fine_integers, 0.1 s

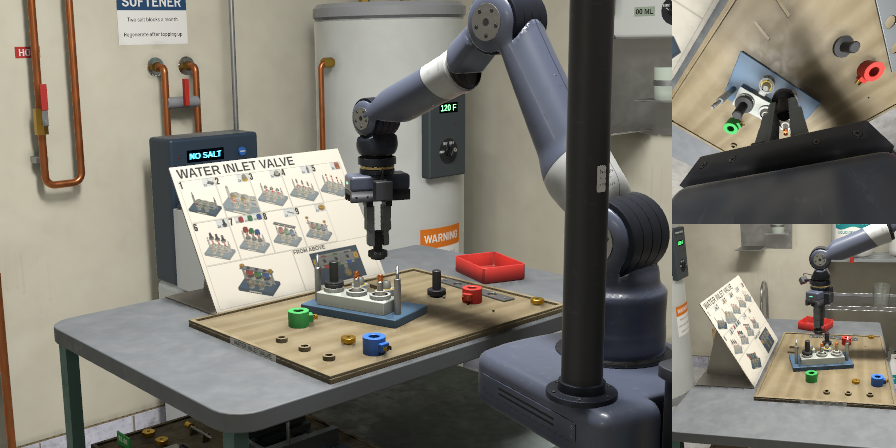R 548 135 139, 1 0 -100, -17 -98 0, 16. Base. Camera -988 910 501, 90 -40 -19, -41 -91 -2
54832,13508,13901,31285,-2725,170,1592,0,0,0

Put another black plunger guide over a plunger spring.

50272,15583,14879,31300,-2725,77,719,4,0,0
